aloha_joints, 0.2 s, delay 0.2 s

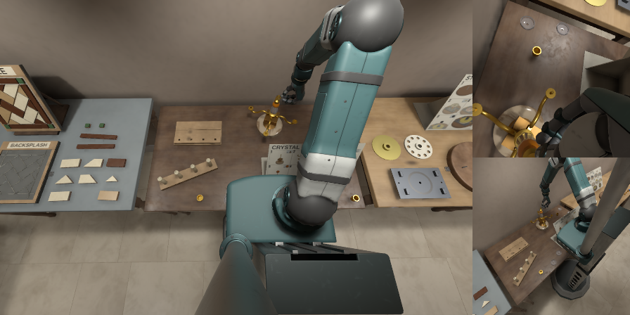R joints 9 40 103 37 111, 574 -53 288, 30 52 -80, -40 -69 -60, 0, tips 15 40 125, 24 54 126, 6 55 125. Torso joints 823. Base. Head 0 69. Camera -4 173 988, 36 0 -93, 0 -100 0
[0.153, 0.694, 1.797, 0.653, 1.939, 0.00, 0.015, 0.040, 0.125, 0.024, 0.054, 0.126, 0.006, 0.055, 0.125, 0.823, 0.000, 0.000, 0.000, 0.000, 1.200]

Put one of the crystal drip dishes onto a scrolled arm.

[0.171, 0.639, 1.802, 0.704, 1.939, 0.81, 0.015, -0.002, 0.124, 0.024, 0.096, 0.125, 0.006, 0.095, 0.125, 0.823, 0.000, 0.000, 0.000, 0.000, 1.198]
